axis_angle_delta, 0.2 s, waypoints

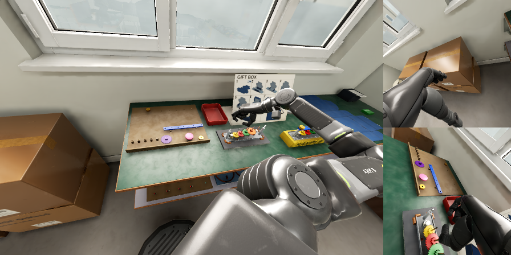R 238 -599 117, 5 5 -100, 97 25 7, 11, tips 18 28 106, 18 66 108, 6 43 74, -10 40 66, -22 40 59. L 450 241 248, 0 0 -100, -100 0 0, 96, tips 15 12 123, 21 -106 124, 4 -106 125, -13 -107 122, -28 -104 102. Base. Head -46 41. Camera 121 -61 559, 42 -54 -73, -71 -70 10

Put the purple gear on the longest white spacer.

right position: 3.6 4.4 -0.9; rotation: 0.04 0.01 1.00 1.5; gripper: 1.2; thumb: 0.0 0.0 0.0; index: -0.1 -0.1 -0.1; middle: 0.0 0.0 0.0; ring: 0.0 0.0 0.0; little: 0.0 -0.1 0.1
left position: 0.0 0.0 0.0
base: 0.0 0.0 0.0
